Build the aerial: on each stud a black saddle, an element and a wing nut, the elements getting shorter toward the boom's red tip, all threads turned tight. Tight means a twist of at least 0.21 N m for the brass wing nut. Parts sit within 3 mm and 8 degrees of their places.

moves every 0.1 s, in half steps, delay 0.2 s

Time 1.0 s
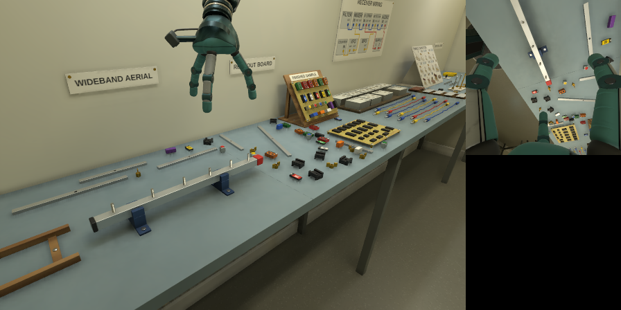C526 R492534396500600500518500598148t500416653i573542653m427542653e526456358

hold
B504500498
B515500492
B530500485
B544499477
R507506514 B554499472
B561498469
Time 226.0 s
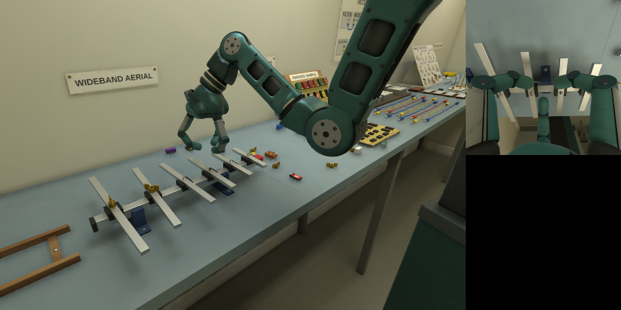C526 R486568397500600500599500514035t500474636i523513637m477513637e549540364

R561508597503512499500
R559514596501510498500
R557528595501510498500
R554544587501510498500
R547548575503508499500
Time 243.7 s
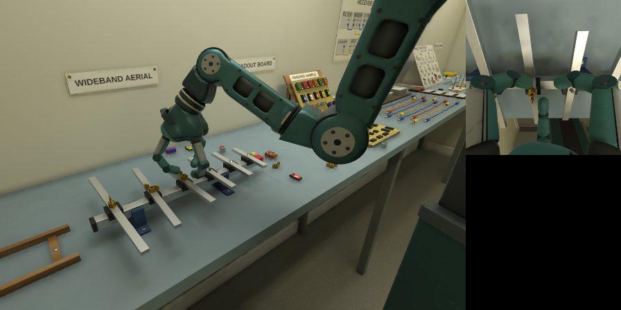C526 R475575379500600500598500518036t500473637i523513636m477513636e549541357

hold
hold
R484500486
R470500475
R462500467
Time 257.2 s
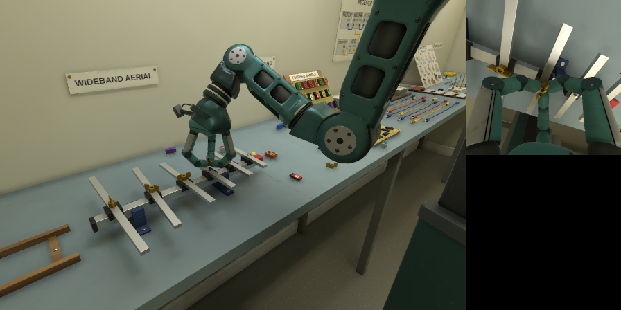C526 R487573385495600498584505553008t500486636i511506636m490506636e553542359

Ri496494496m501496498
Ri496494496m501496498
R500502500502500501500i496494496m501496498
R500506500i496494496m501496498
R501510498i496494496m501496498
R501510498i496494496m501496499
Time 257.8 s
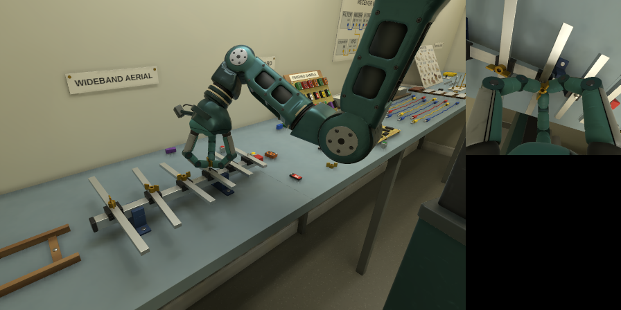C526 R487574385494600498584506553009t500486636i511506636m490506636e554542358

R500506500501506498500i496494497m501496499
R500502500501532498500i496494497m501496499
R500500500500562500500i497494496m501496498
R501500498499580502500i497494496m501495498
R501500498501578503500i497494497m501495498
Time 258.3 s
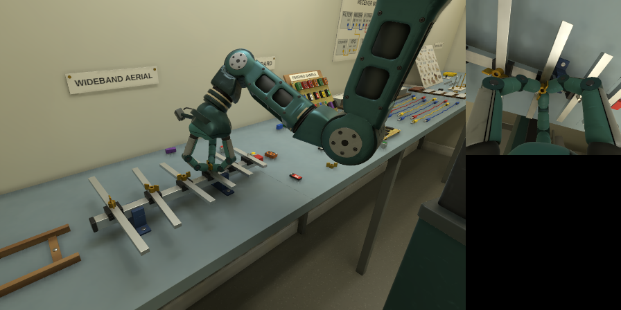C526 R487576385495600499589505546008t500486636i510506636m490506636e555542357

R498500499502550501500i497494497m501495498
Ri497494497m501495498
Ri497494496m501495498
Ri497494496m501495498
Rt500505497i498496498m501496499
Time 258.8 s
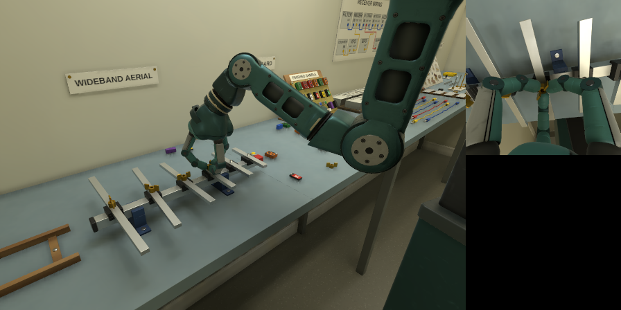C526 R487576385495600502600505497009t500486636i511506636m490506636e561543352

Rt500502499i499499500m500499500
Rt500499500i501500500m499500500
Rt500499500m499501500
Rt500498500i502501500m498501500
Rt500498500i502501500m497501500
Rt500494499i506503500m494504500
R500500500t500490500i512507500m488507500
Rt500492500i513507500
Ri506504500m494503500
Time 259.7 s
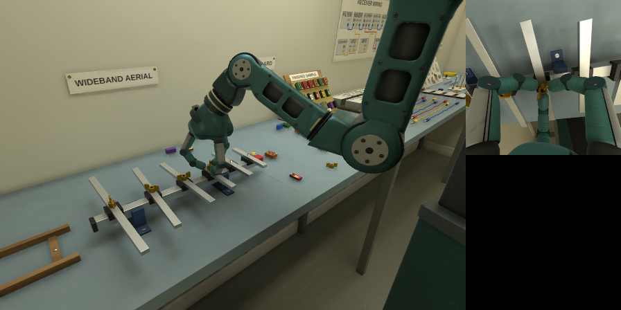C526 R487576385494600502600506498020t500480636i515509636m485509636e561543352

hold
Ri499499501
R501500503
R510494520498500495500
R515488534496500489500
R495490520498500490500
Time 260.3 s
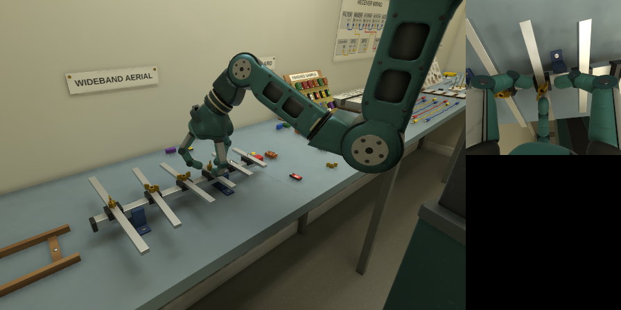C526 R487576385495600502600505498037t500474637i523514637m477513636e561543352

R472496494
R459500479
R463500476
R488498474
R521500474
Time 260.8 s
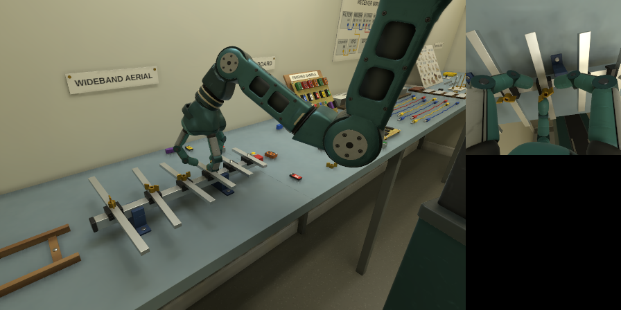C526 R485574387501600500600499497037t500474637i523513637m476514636e555542356

R540500475
R542500480
R530500503
R513500528i499499499
R500500547
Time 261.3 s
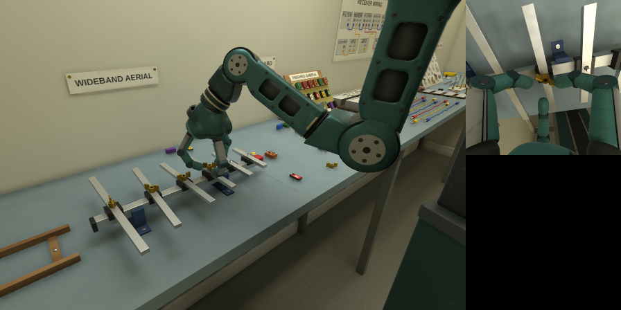C526 R488574381500600501600500498037t500474637i524514637m477514636e560543353

R495502548
R481502527
R469500496
R462498478
R462498473
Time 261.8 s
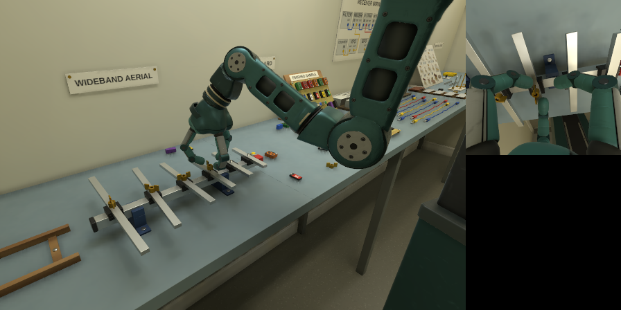C526 R488574389500600500600500497037t500473637i523513636m477514636e557542355

R486500474m501499500
R518500475
R540500475
R542500480
R532500502
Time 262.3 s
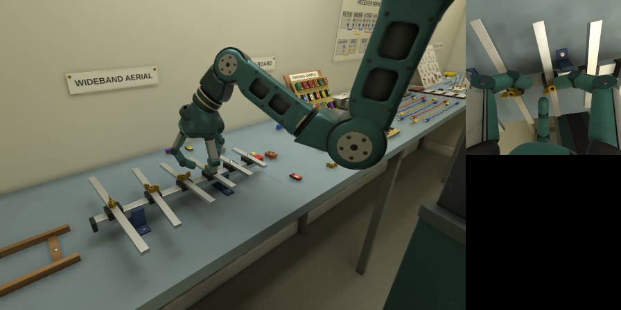C526 R485574383500600501600500498036t500473637i523513637m477513636e556542355

R513500528
R499500546
R493502548
R484502526
R470500497
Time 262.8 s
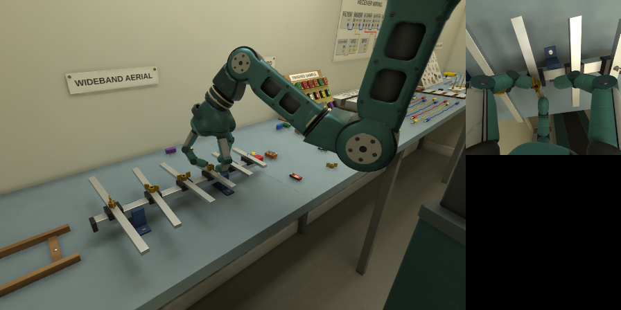C526 R490574386500600500600500498036t500473637i523513636m478513636e559543353

R461498480
R462498473
R484498473
R516500474
R540502476
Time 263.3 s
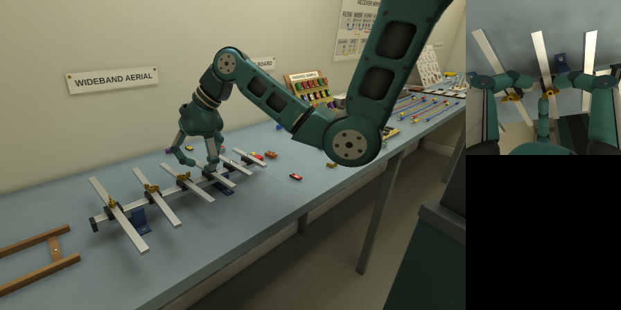C526 R483574385500600501600500498036t500473637i523513636m477513637e554542356

R542500480
R532500502
R513500528
R500502547
R493502548
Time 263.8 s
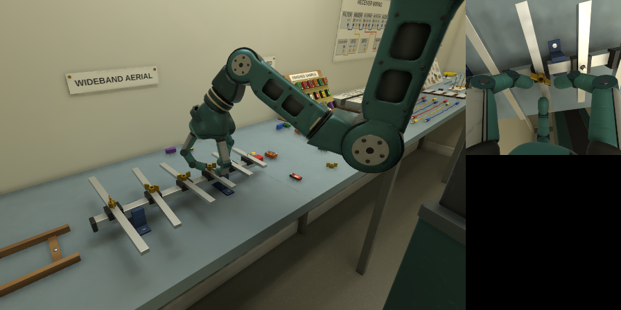C526 R490574382500600500600500498036t500473637i523513636m477513636e561543352

R482500525
R470500497
R462498478
R462498473
R484500473
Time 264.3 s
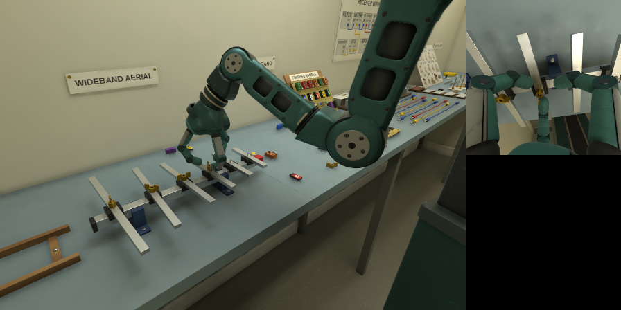C526 R487574388500600500600500498036t500473637i523513636m477513636e556542355

R516502474
R540502476
R542498480
R532500502
R513500528
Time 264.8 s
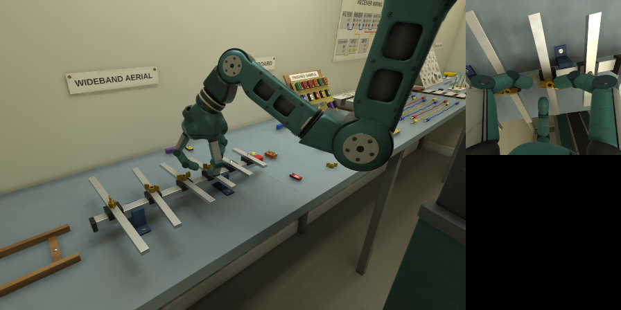C526 R487574382500600501600500498036t500473637i523513636m477513636e558542353

R500500547
R493500548
R482500525
R470500497
R462500478
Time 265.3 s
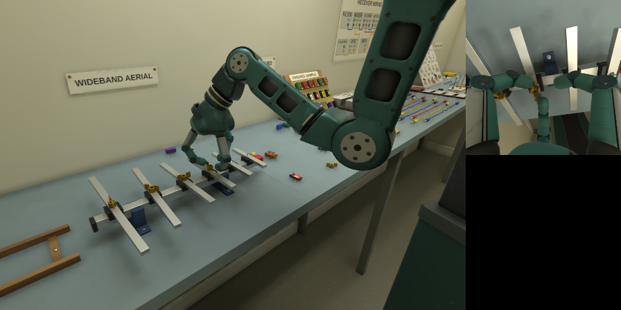C526 R489574389500600500600500498036t500473637i523513636m477513636e558542354

R462500473
R484500473
R518500475
R540500476
R544500476
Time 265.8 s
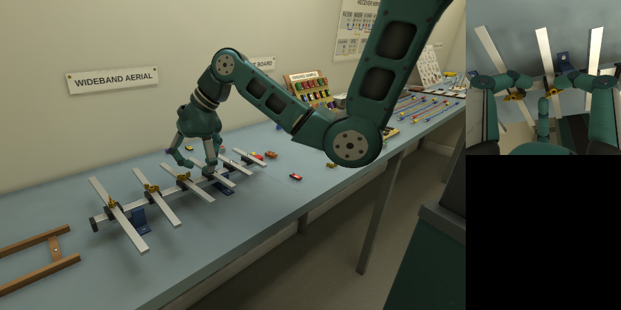C526 R483575384500600501600500498036t500473637i523513636m477513636e554542356

R530500483
R511500490
hold
hold
hold
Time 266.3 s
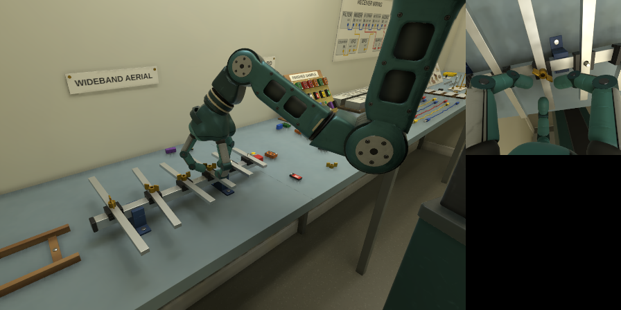C526 R490574379500600501600500498036t500473637i523513636m477513636e561543352

hold
R504500502
hold
hold
hold
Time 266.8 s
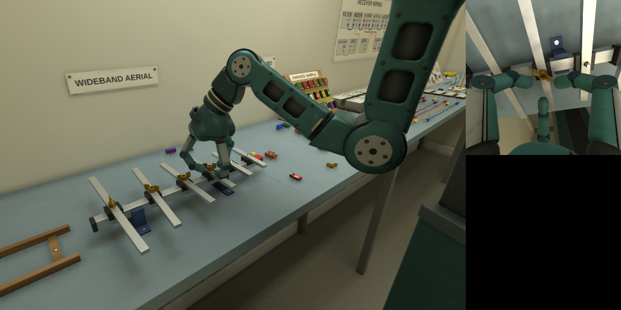C526 R490574380500600501600500497036t500473637i523513636m477513636e561543352

R500500520
R502500538
R501498549
R499500546
R485500524
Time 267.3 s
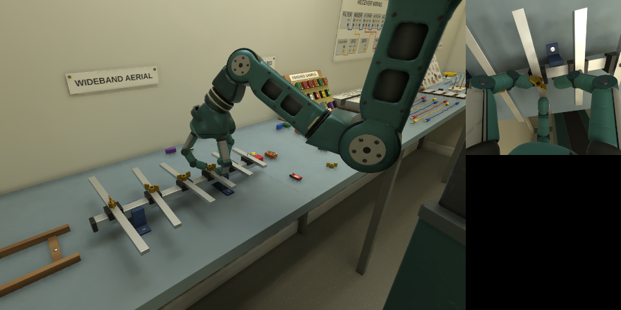C526 R490575384500600500600500498036t500473637i523513636m477513636e560543353

R469500495
R459498479
R462500473
R488500474
R518500475
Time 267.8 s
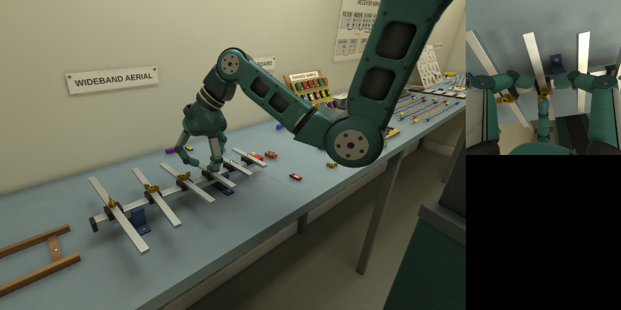C526 R484575386500600500600500498036t500473637i523513636m477513637e555542356

R540500475
R543500478
R530500503
R511500529
R500500547
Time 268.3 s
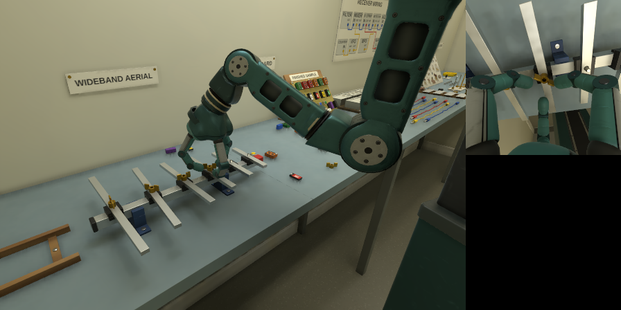C526 R489575381500600501600500498036t500473637i523513637m477513636e560543352

R496502547
R483500527
R470500497
R459498479
R462500473
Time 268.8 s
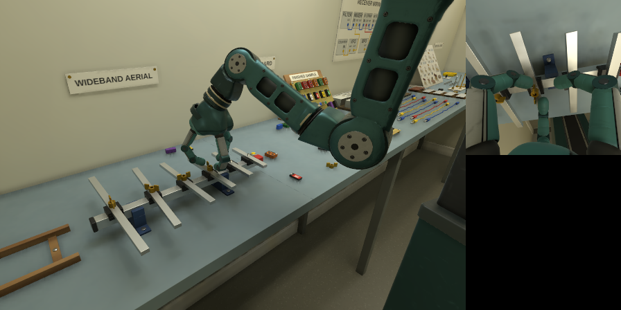C526 R489575389500600500600500498036t500473637i523513636m477513636e557542355

R487500472
R518500475
R538500476
R542500480
R532500502
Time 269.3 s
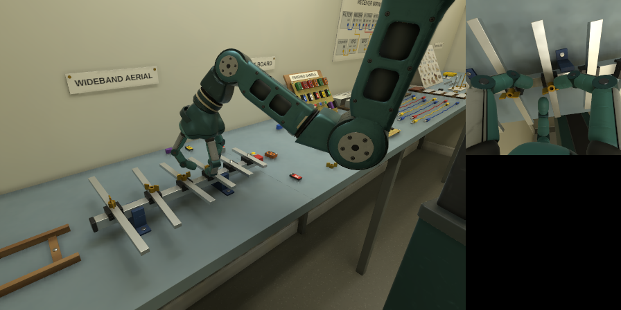C526 R485575383500600501600500498036t500473637i523513636m477513636e556542354

R513500528
R500500547
R495502548
R481500527
R469500496
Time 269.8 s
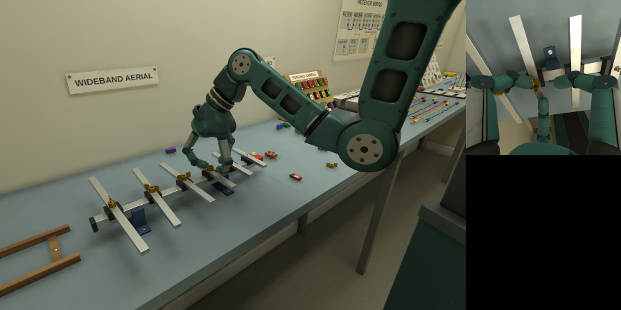C526 R490575385500600500600500498036t500473637i523513636m477513636e560543353

R462498478
R463500474
R486500474
R516500474
R538500476
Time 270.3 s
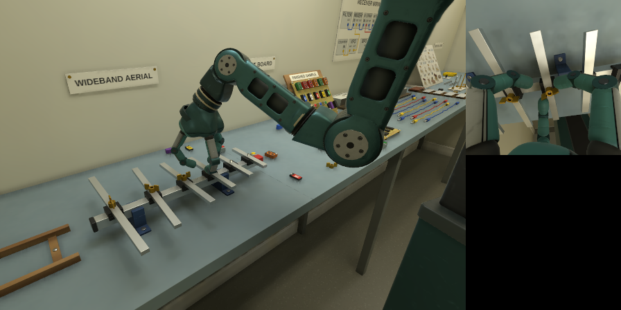C526 R483575385500600501600500498036t500473637i523513636m477513637e554542356

R542500480
R532500502
R513500528
R500500547
R495502548
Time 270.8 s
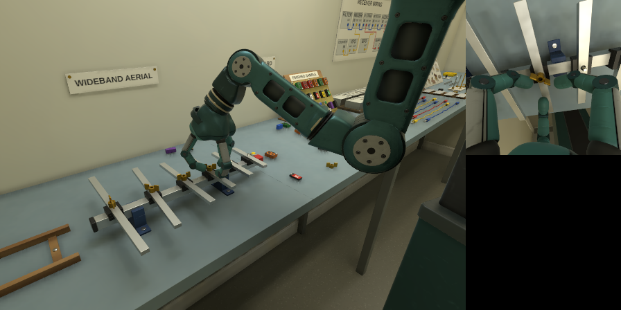C526 R491575382500600500600500498036t500473637i523513636m477513636e561543352

R483500527
R474500499t500501499
R474498486
R479500488
hold
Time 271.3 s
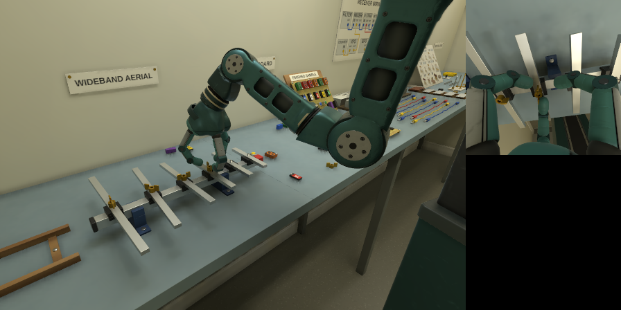C526 R487575388500600500600500498036t500474636i523513636m477513636e556542355

hold
hold
hold
R500498500
R507494503
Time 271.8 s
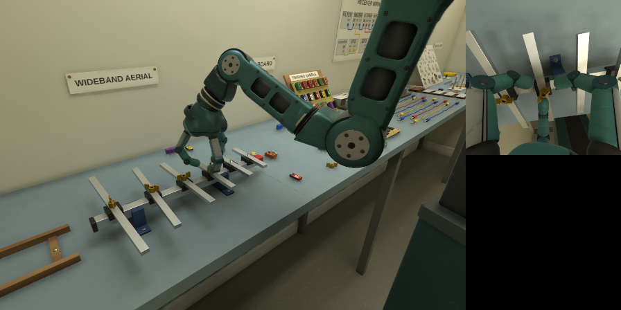C526 R486575387500600500600500498036t500474636i523513636m477513636e555542356

R507484503
R507472503500502500500t500502500i498499500m502499500
R522468510500504500500t500505500i496498500m504498500
R544472518500508500500i496498500m504498500
R571484527500512500500t500501500i498499499m502499499
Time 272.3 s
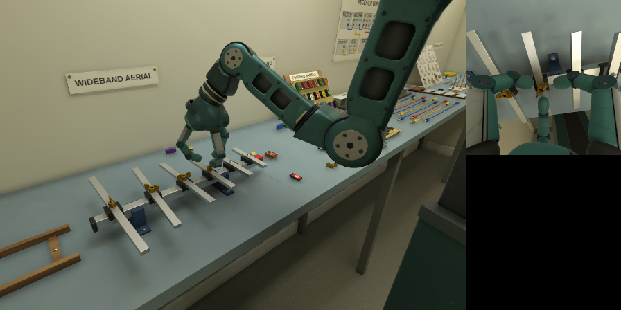C526 R487571388500600501600500497034t500475636i522513636m478513636e555542356

R592494534500514500500i499499500m501499500
R600500537498516499500i498499499m502499499
R600500537498516499500t500502499i496498498m504498498
R600500537501516498500t500501500i499500500m501500500
R599502539501516498500t500502499i498499499m502499499
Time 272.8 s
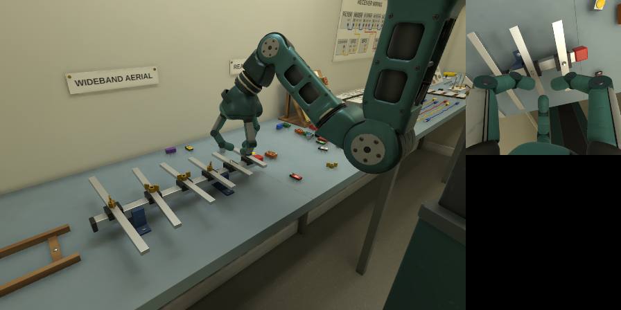C526 R508568396499600500599501485026t500477636i518511636m482510636e563543351

R600504537501516498500t500500501i502501502m498501502
R600508537501516498500
R600518537501516498500
R597526538499514497500
R597530538499514497500
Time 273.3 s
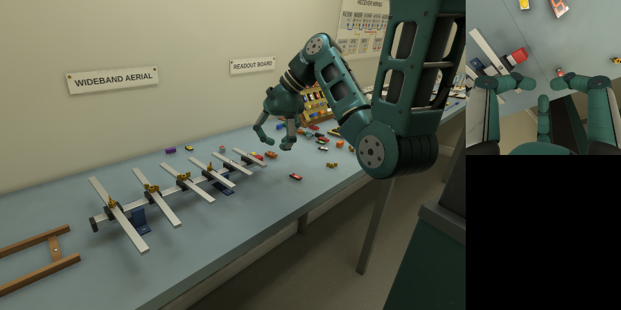C526 R534569405499600500596501471025t500478636i518510636m482510636e566543344

R597532538501516498500
R595532537501516498500
R593532537501514498500
R584528532501512498500
R571524528499512497500
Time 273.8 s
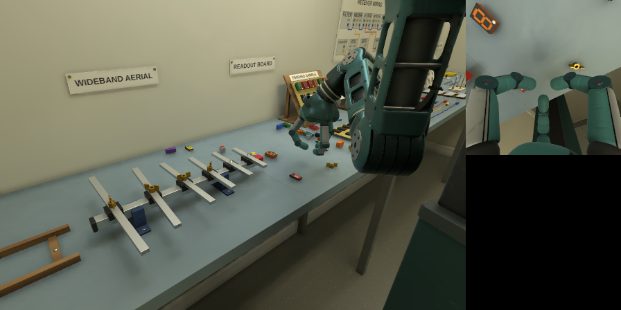C526 R559577415499600500591501458026t500478637i518511637m482511637e563543346

R552516522499508497500
R534510513501506498500
R515504505
R504502502
R500500500
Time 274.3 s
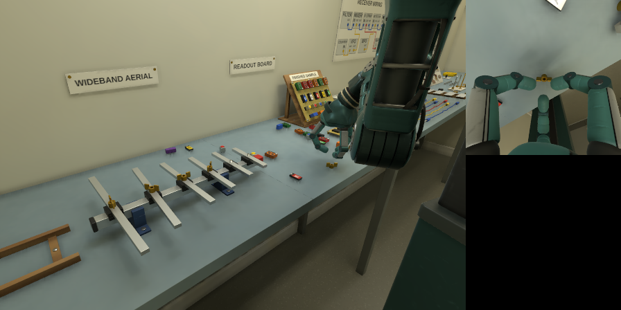C526 R573582420499600500587501451026t500478637i519511637m482511637e565543353

hold
hold
hold
R498500499
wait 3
R499516497500504500500
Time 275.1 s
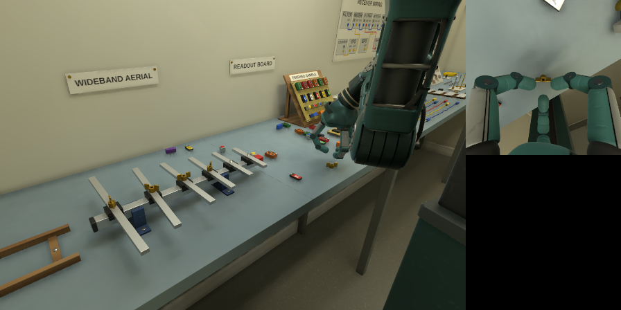C526 R573582420500600500587500451026t500478637i519511637m482511637e565543353

R499530493500506500500
R499538493
R501538498
R500532500
R500524500
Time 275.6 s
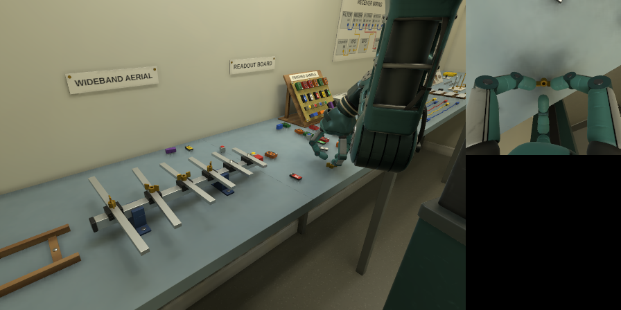C526 R573588419500600500586500449026t500478637i519511637m482511637e564543351

R500514500
R500506500
hold
hold
Rt500503500i497498500m503498500
Rt500505500i495497500m505497500
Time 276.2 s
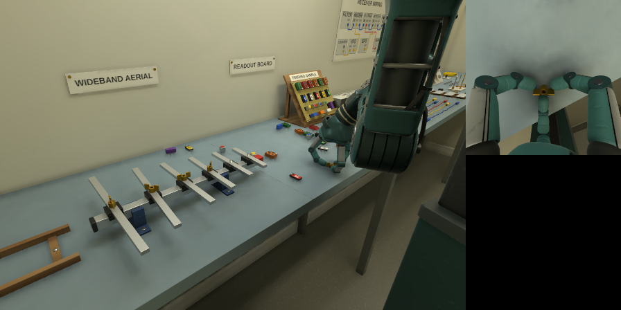C526 R573592419500600500586500449026t500478637i519511637m482511637e564543350

Rt500505500
Rt500504500i495497500m505497500
Rt500504500i495497500m505497500
Rt500504500i495497500m502499500
Rt500504500i500500499m500500499
Rt500505500
